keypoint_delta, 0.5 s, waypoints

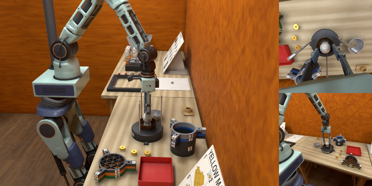R 33 596 1169, 0 100 0, -7 0 100, 55. Base. Camera 718, 0 39 92, 100 1 0

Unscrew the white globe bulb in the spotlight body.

R500518499500500500500501500
